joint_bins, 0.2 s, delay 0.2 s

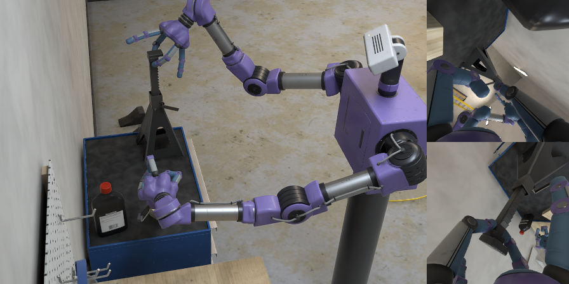R joints 68 29 79 87 -133 -55, 770 -437 432, 68 20 -71, -27 96 0, 16, tips 0 -18 178, 136 0 166, 0 18 179, -136 0 166. L joints 61 -4 33 -131 92 -20, 829 -54 194, 18 -97 -17, 98 19 0, 15, tips 0 0 179, 34 0 132, 0 -34 132, -34 0 132. Camera 839 1486 1508, -12 -78 -61, -99 16 0

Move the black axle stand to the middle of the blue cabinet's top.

131 126 129 130 122 134 2 128 128 128 123 128 131 128 128 128 133 128 131 127 128 130 128 128 129 19 128 128 128 128 128 128 128 128 128 128 128 128
